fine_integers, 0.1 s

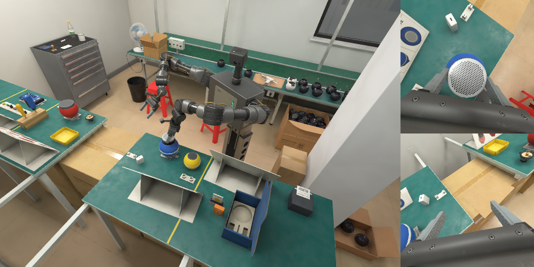R 566 -391 190, 76 0 -64, 0 -100 0, 104. L 543 -78 182, 26 -23 -94, -65 -76 0, 83. Base. Camera 1003 799 1140, -47 -56 -68, -80 60 5
56567,-39093,19003,-28465,31,-13226,10366,54267,-7772,18163,27940,-10273,4992,8280,0,0,0

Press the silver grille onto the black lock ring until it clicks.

56549,-39097,19009,-28469,28,-13231,10366,54299,-7804,18337,27939,-10276,4998,7272,0,0,3
